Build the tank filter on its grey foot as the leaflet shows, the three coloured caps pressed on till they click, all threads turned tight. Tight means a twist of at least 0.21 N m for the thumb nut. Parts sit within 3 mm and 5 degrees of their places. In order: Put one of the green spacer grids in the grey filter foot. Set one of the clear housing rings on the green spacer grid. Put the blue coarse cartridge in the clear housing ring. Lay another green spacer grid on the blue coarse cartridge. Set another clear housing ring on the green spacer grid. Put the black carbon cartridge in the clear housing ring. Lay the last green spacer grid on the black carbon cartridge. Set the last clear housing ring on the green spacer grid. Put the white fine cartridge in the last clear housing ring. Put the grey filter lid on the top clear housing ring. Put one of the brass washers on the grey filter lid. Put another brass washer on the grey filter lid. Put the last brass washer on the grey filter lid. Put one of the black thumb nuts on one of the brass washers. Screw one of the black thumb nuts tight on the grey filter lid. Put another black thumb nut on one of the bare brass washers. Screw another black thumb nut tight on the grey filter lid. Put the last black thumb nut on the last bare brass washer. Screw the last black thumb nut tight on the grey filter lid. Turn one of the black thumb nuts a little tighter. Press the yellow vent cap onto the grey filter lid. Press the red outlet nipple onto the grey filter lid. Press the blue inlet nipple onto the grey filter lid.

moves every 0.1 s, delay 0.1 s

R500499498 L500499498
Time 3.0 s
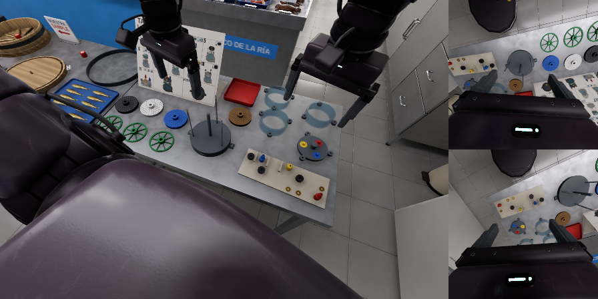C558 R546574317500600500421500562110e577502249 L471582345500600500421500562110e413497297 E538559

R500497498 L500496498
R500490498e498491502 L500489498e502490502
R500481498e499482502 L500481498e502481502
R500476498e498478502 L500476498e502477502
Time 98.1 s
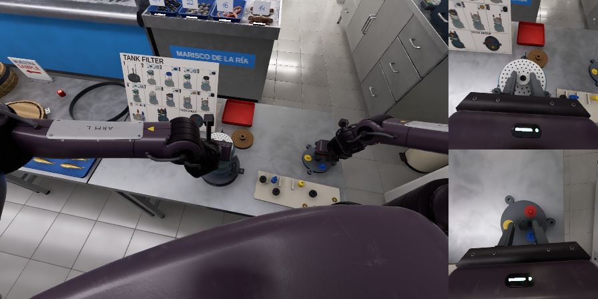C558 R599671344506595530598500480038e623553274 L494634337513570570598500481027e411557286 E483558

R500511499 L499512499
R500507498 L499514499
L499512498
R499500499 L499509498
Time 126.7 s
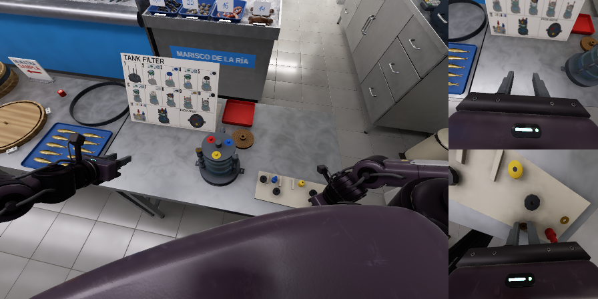C558 R584676293500600500594500533016e626550265 L416635324514571570598500481040e369552217 E483558

R498463500
R492456504
R485454510500499500500
R477458515500495500500
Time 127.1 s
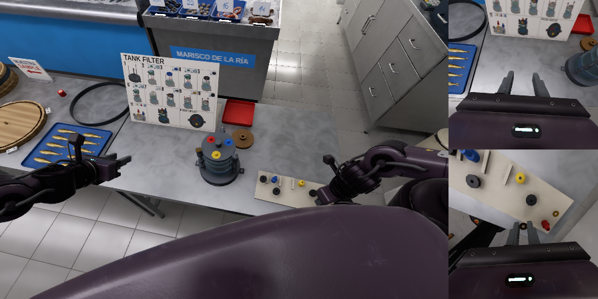C558 R581660295500600500594500533016e627546255 L416635324514570570598500481040e369552217 E483558

R469465521500490499500
R463474526499487499500
R459482528499487500500
R457486529500488500500
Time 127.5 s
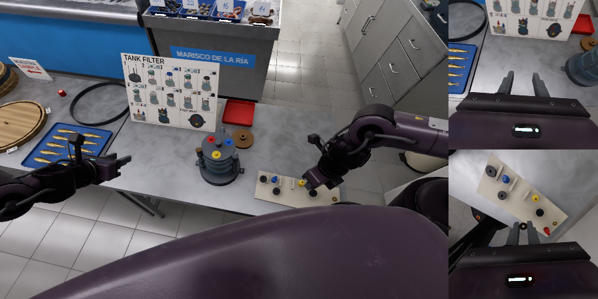C558 R568646305500600500588500547016e626549265 L416635324514571570598500481040e369552217 E483558

R457487528500488500500
R457487528500488500500
R457487528500489500500e468503553
R456487528501489501500e464494549
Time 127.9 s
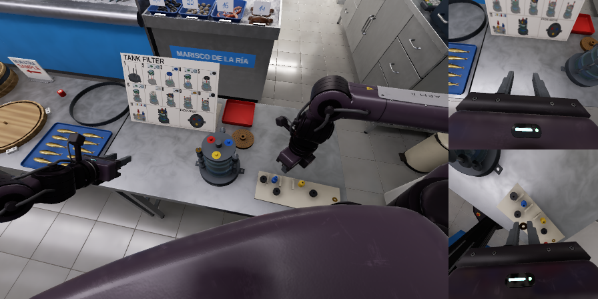C558 R549640318500600500578500562016e617554290 L416635323514571570598500481040e369552217 E483558

R457487528501488501500e462485545
R458487528500488500500e458477540
R458487529500488500500e456471535
R458488529501489500500e454470529
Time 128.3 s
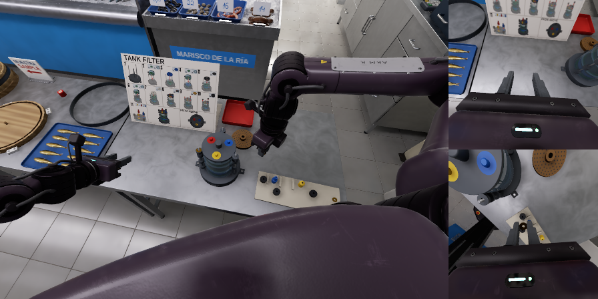C558 R530635330500600499566500575016e600548309 L416635323514571570598500481040e369552217 E483558

R459487528501489500500e452469523
R459486528500488501500e451477519
R460487528500488501500
R463489525501490500500
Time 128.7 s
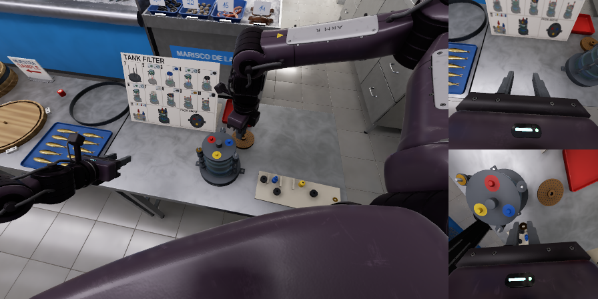C558 R511629344500600500552500586016e580536320 L416635323514570570598499481040e370552216 E483558

R468491521501491500500
R478493515500494501500
R488495508500496501500
R496497503
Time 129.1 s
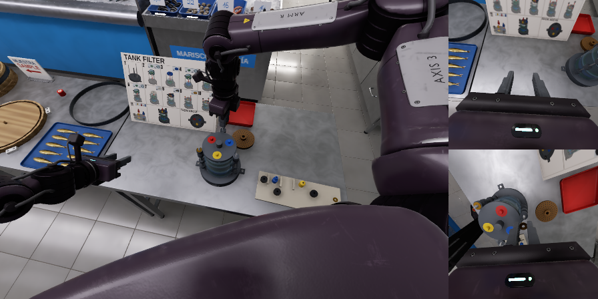C558 R499626352500600500541500591016e565534323 L416635323514571570598499481040e370552216 E483558

hold
hold
hold
hold
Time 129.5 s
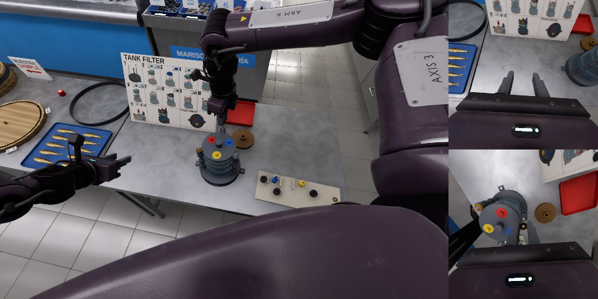C558 R498625353500600500540500592016e563533324 L416635323514570570598499481040e370552216 E483558

R501500499
hold
hold
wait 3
R502505500
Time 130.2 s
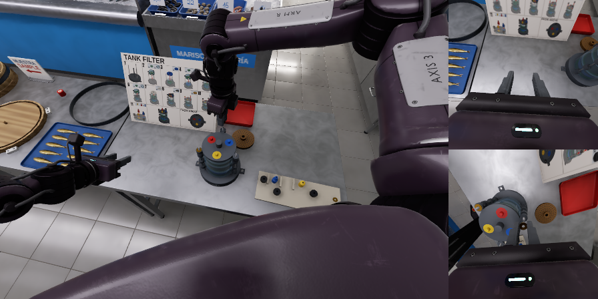C558 R498626352500600500540500592016e563533324 L416635323514570570598499481040e370552216 E483558

R502511500
R502515500
R502516500
R502513499
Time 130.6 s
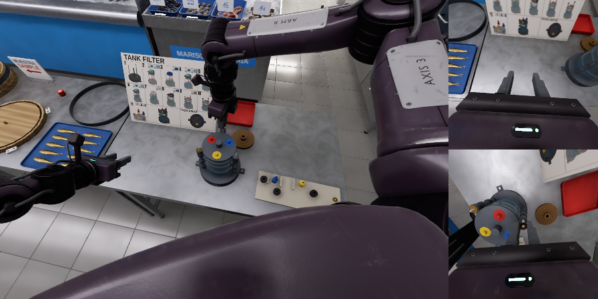C558 R498631353500600500540500592016e562536324 L416635323514570570598499481040e370552216 E483558

R501509499
R501508499
R502509499
hold
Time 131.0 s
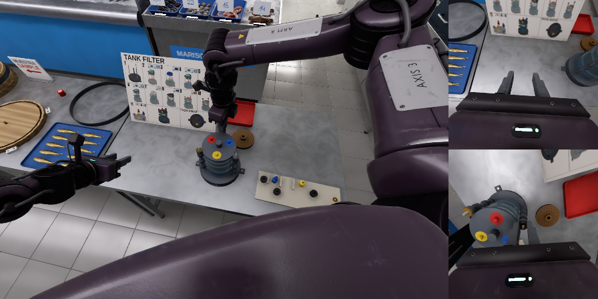C558 R498635353500600500540500592016e562538325 L416635323514570570598499481040e370552216 E483558

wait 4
R501500499500500500510
R501500499500500500509
hold
hold
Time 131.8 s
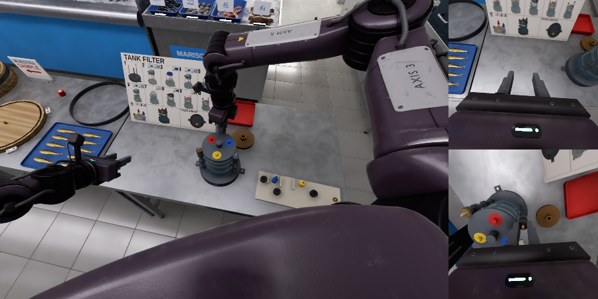C558 R498636353500600500540500592016e562539325 L416635323514570570598499481040e370552216 E483558

hold
hold
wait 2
R502493499
R502486499
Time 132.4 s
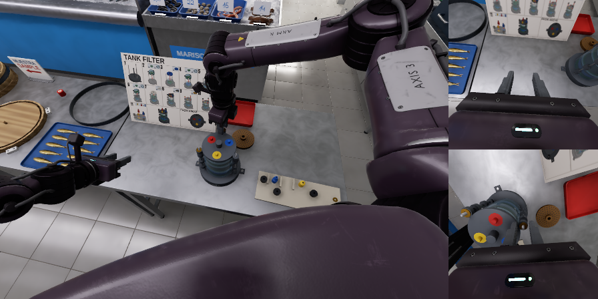C558 R498636353500600500540500592025e562539325 L416635323514570570598499481040e370552216 E483558

R506476497
R512470494500501500503e511483495
R527481487500508500500e523481491
R541498480500514500500e535491489
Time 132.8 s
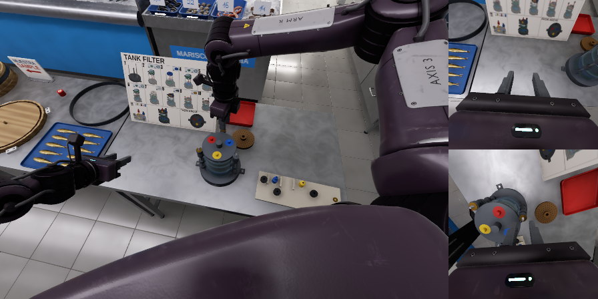C558 R501627352500600500541500591025e566534323 L416635323514570570598499481040e370552216 E483558

R547511477500515500500e542504488
R547517477500514500500
R545519477499514500500
R544519477499514500500
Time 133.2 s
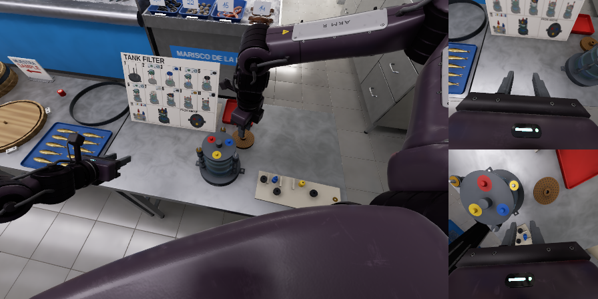C558 R519630343500600501559500581028e583533318 L416635323514570570598499481040e370552216 E483558

R544519478500513500500
R545518477500513500500
R546518477500513499500
R545519477500513499500
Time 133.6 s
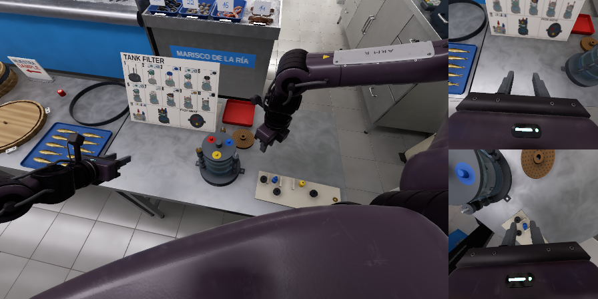C558 R538638333500600500575500567028e602540307 L416635323514570570598499481040e370552216 E483558

R544519477500514500500
R544519477500514500500
R544518478500513500500
R545518477500513500500
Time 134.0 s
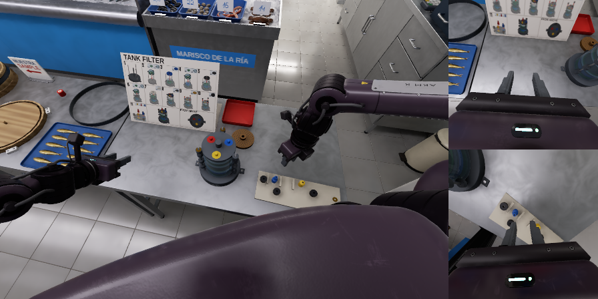C558 R558647324500600500587500549028e616548290 L416635323514570570598499481040e369552216 E483558

R545519477500514500500e519512452
R544519477500514499500e514504457
R544518478500513499500
R545518478500513500500
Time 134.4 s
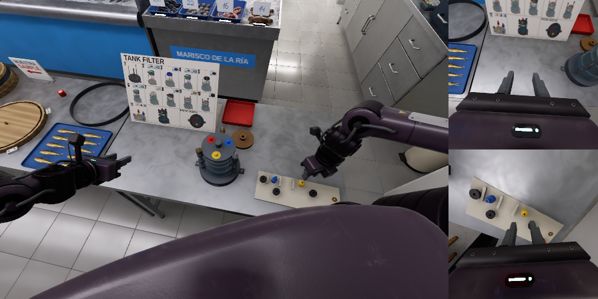C558 R577656314500600500595500530028e625554268 L416635323514570570598500481040e369552217 E483558

R544518478501513500500
R543519478500513500500
R537520481500512500500
R529520485500510499500
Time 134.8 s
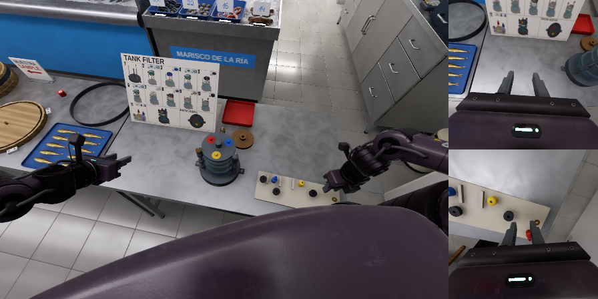C558 R597665305500600500599500511028e627553251 L416635324514570570598500481040e369552217 E483558

R517517491
R506513496e501497509
R501507498501500500500e500496509
R499501499
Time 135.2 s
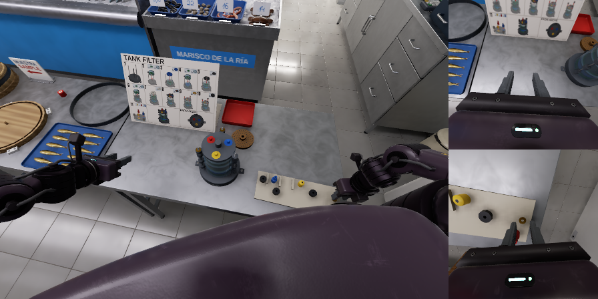C558 R605673301500600499600500502028e627552251 L416635324514571570598500481040e369552217 E483558

hold
hold
hold
hold
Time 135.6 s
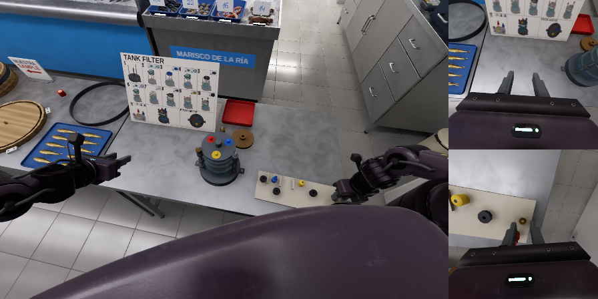C558 R605672301500600500600500502028e627551251 L416635324514570570598500481040e369552217 E483558

R499500499
R498500499
R498499499
hold
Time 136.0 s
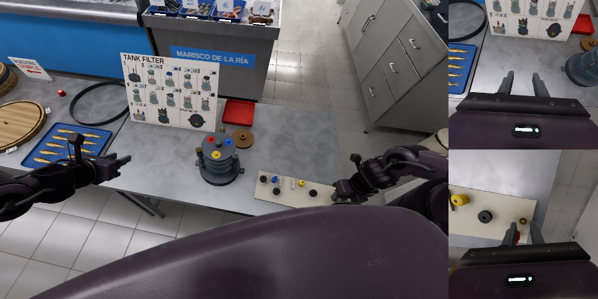C558 R605673301500600500600500502028e627551251 L416635324514571570598500481040e369552217 E483558

hold
hold
R501505499
R501510499
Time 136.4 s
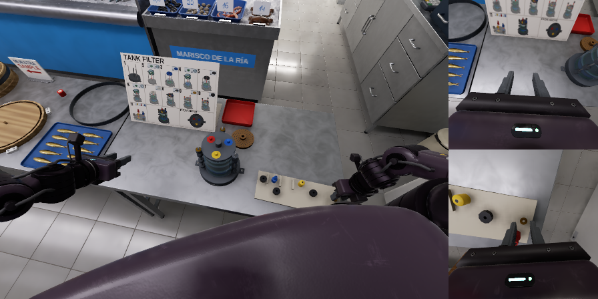C558 R605673301500600500600500502028e627551251 L416635324514570570598500481040e369552217 E483558

R500511500e499499517
R500509499e498497516
R499505499e499499509
hold
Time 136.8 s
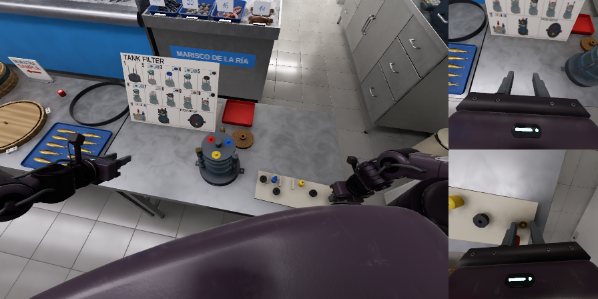C558 R605678301500600500600500502028e627551257 L416635324514571570598500481040e369552217 E483558

hold
R500499499500500500481
hold
hold
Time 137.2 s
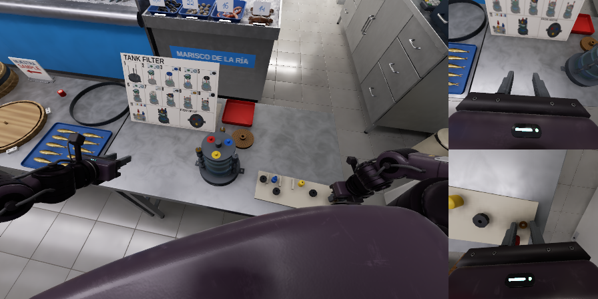C558 R605677301500600500600500502028e627551257 L416635324514571570598500481040e369552217 E483558

hold
hold
hold
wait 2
R499494499
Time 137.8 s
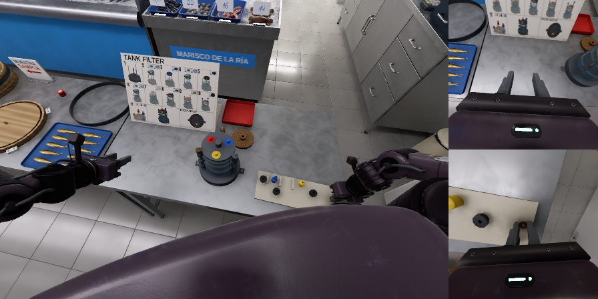C558 R605677301500600500600500502016e627551257 L416635324514570570598500481040e369552217 E483558

R499487499
R495476500500498500500e500492490
R488469502500496500500
R473471505500490500500
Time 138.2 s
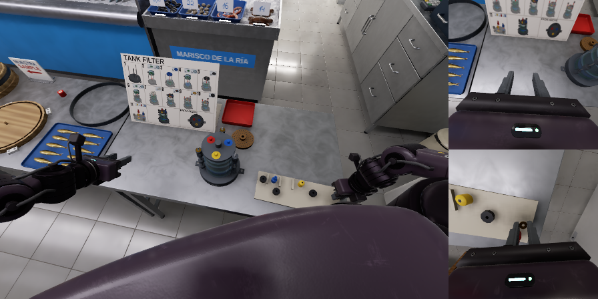C558 R604672301500600500600500503016e627549253 L416635324514571570598500481040e369552217 E483558

R460476509500484500500
R453478512500481500500
R452479512499480500500e498509531
R452479511499480500500
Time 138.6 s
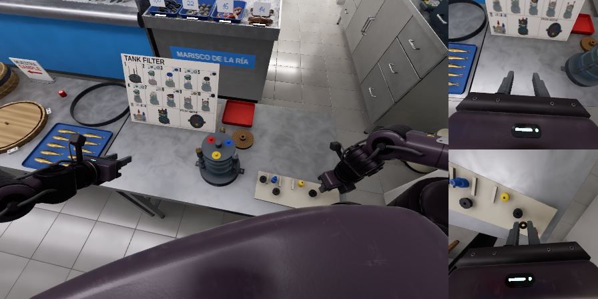C558 R586660306500600500596500528016e627549257 L416636324514571570598500481040e369552218 E483558

R453479511500481500500
R453479511500481500500
R453479511500481500500
R453479511500481500500
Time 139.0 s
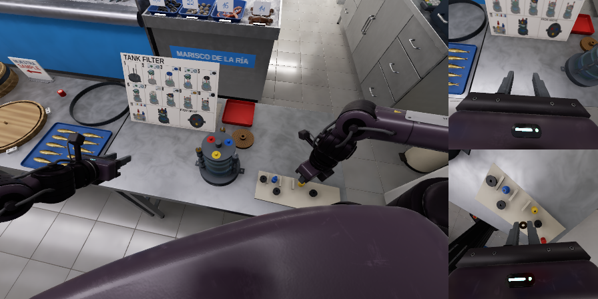C558 R568651311500600500586500552016e624552273 L416635324514570570598500481040e369552217 E483558

R453480511500481500500e476500551
R453480510500481500500e469496551
R453479511500481500500e466494548
R453479510500481501500e462487544 Le500501502
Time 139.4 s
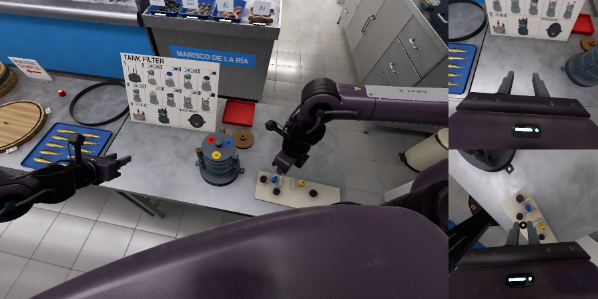C558 R544641316501600500564499577016e613552295 L416635323514571570598500481040e369552217 E483558

R453479510500481501500e458476540
R454479511500481500500e453467536
R455479511500482500500e451463529
R458481510500483500500e455467521
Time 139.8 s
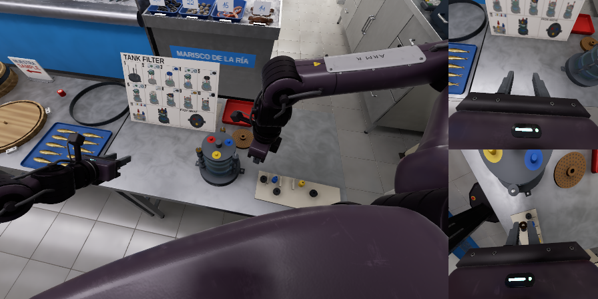C558 R524632321500600500539500592016e595542312 L416635323514571570598500481040e369552216 E483558

R465484508500485500500e463479514
R476488505500490501500e475486507
R486492503500494501500e484491504
R495496501e492496502
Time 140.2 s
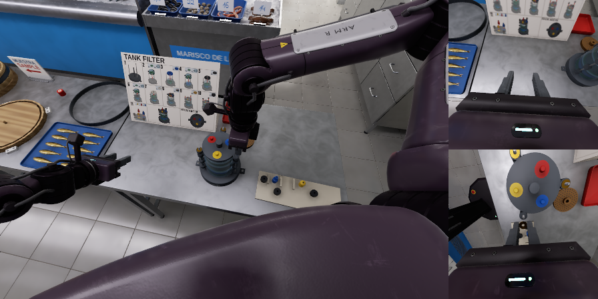C558 R510626325500600500521500598016e580531319 L416635323514570570598499481040e370552216 E483558

hold
R501500499
hold
hold
hold
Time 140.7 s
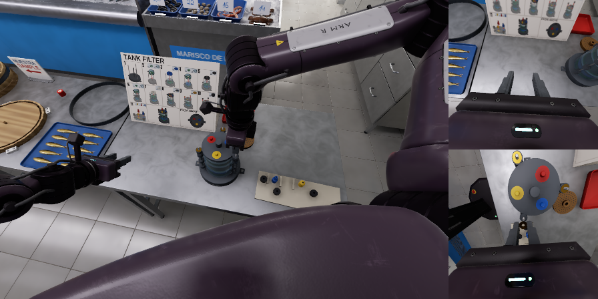C558 R509625325500600500520500598016e578530319 L416635323514570570598499481040e370552216 E483558

R502500499
R503500499
hold
hold
hold
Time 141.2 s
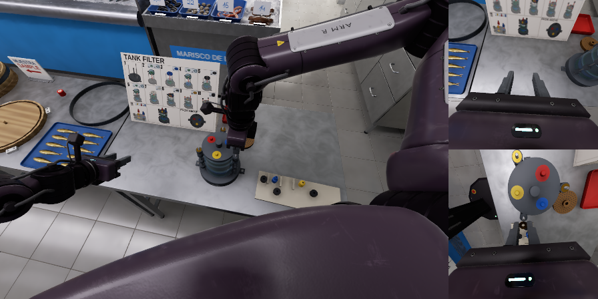C558 R509625325500600500520500598016e578530319 L416635323514570570598499481040e370552216 E483558

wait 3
R502505500
R502511500
R501515500
R501516499
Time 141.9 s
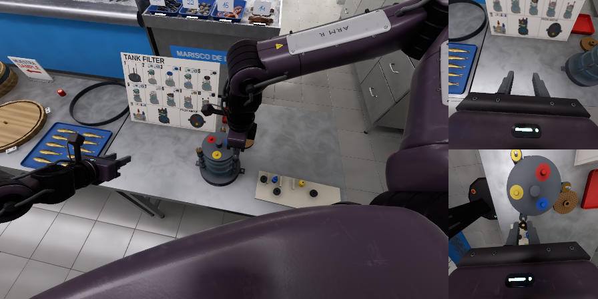C558 R509628325500600500520500598016e578531320 L416635323514570570598499481040e370552216 E483558

R501513499
R502509499
R502508499
R501508499
